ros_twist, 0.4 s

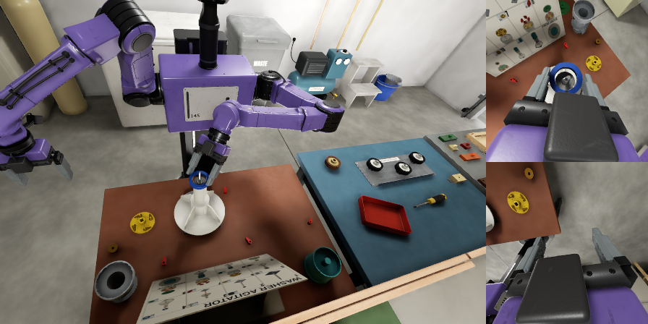R 338 -497 264, 0 0 -100, 0 -100 0, 94. L 404 -86 259, 48 -49 -73, -71 -70 0, 63. Base. Camera 816 -153 829, -59 29 -75, 28 95 15

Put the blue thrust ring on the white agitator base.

right_twist: {linear: {x: 0.000, y: 0.000, z: 0.000}, angular: {x: 0.00, y: 0.00, z: 0.00}}
right_gripper: {position: 0.094}
left_twist: {linear: {x: -0.002, y: 0.004, z: -0.084}, angular: {x: 0.00, y: 0.00, z: 0.00}}
left_gripper: {position: 0.053}
cmd_vel: {linear: {x: 0.000, y: 0.000}, angular: {z: 0.000}}
